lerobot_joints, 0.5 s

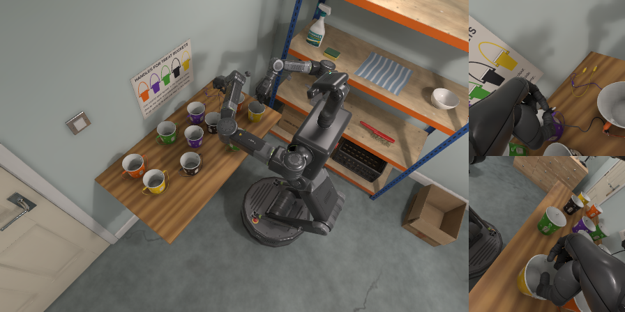R joints 64 64 -59 110 109 -74 -46, 382 -220 962, -5 1 -100, 4 100 1, 11, tips 17 29 106, 17 66 108, 6 44 74, -10 40 66, -22 39 59. L joints 89 4 -81 72 48 -73 53, 604 -81 1022, 13 4 -99, -95 29 -11, 1, tips 18 -35 107, 19 -55 108, 7 -45 63, -10 -43 56, -22 -42 51. Torso joints 302. Base. Camera -29 845 2143, 24 -46 -85, -83 -56 7
{"right_j1.pos": 63.8, "right_j2.pos": 64.1, "right_j3.pos": -59.5, "right_j4.pos": 110.1, "right_j5.pos": 108.8, "right_j6.pos": -74.0, "right_j7.pos": -46.4, "right_grip.pos": 11, "right_thumb_x.pos": 17.2, "right_thumb_y.pos": 28.7, "right_thumb_z.pos": 105.9, "right_index_x.pos": 17.4, "right_index_y.pos": 65.7, "right_index_z.pos": 107.8, "right_middle_x.pos": 6.1, "right_middle_y.pos": 43.6, "right_middle_z.pos": 74.1, "right_ring_x.pos": -9.6, "right_ring_y.pos": 40.3, "right_ring_z.pos": 65.8, "right_little_x.pos": -21.5, "right_little_y.pos": 39.1, "right_little_z.pos": 59.2, "left_j1.pos": 89.0, "left_j2.pos": 4.1, "left_j3.pos": -81.0, "left_j4.pos": 72.0, "left_j5.pos": 47.7, "left_j6.pos": -72.8, "left_j7.pos": 52.7, "left_grip.pos": 1, "left_thumb_x.pos": 17.6, "left_thumb_y.pos": -34.5, "left_thumb_z.pos": 106.8, "left_index_x.pos": 18.7, "left_index_y.pos": -54.8, "left_index_z.pos": 108.0, "left_middle_x.pos": 6.7, "left_middle_y.pos": -45.3, "left_middle_z.pos": 62.8, "left_ring_x.pos": -9.8, "left_ring_y.pos": -43.3, "left_ring_z.pos": 55.7, "left_little_x.pos": -21.8, "left_little_y.pos": -41.6, "left_little_z.pos": 50.8, "t1.pos": 302.0, "forward.pos": 0.0, "left.pos": 0.0, "turn_left.pos": 0.0}

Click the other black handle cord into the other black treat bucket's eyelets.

{"right_j1.pos": 64.0, "right_j2.pos": 64.1, "right_j3.pos": -59.4, "right_j4.pos": 110.2, "right_j5.pos": 108.9, "right_j6.pos": -74.2, "right_j7.pos": -46.3, "right_grip.pos": 12, "right_thumb_x.pos": 17.1, "right_thumb_y.pos": 28.7, "right_thumb_z.pos": 105.9, "right_index_x.pos": 17.1, "right_index_y.pos": 66.0, "right_index_z.pos": 108.4, "right_middle_x.pos": 6.5, "right_middle_y.pos": 43.8, "right_middle_z.pos": 74.3, "right_ring_x.pos": -9.6, "right_ring_y.pos": 40.3, "right_ring_z.pos": 66.0, "right_little_x.pos": -21.4, "right_little_y.pos": 39.2, "right_little_z.pos": 59.2, "left_j1.pos": 92.2, "left_j2.pos": 8.3, "left_j3.pos": -79.7, "left_j4.pos": 80.0, "left_j5.pos": 47.5, "left_j6.pos": -71.8, "left_j7.pos": 55.7, "left_grip.pos": 0, "left_thumb_x.pos": 18.4, "left_thumb_y.pos": -41.7, "left_thumb_z.pos": 102.9, "left_index_x.pos": 19.6, "left_index_y.pos": -48.0, "left_index_z.pos": 104.1, "left_middle_x.pos": 6.7, "left_middle_y.pos": -45.5, "left_middle_z.pos": 62.8, "left_ring_x.pos": -9.9, "left_ring_y.pos": -43.5, "left_ring_z.pos": 55.5, "left_little_x.pos": -21.4, "left_little_y.pos": -41.6, "left_little_z.pos": 50.8, "t1.pos": 300.6, "forward.pos": 0.0, "left.pos": -0.2, "turn_left.pos": 0.0}
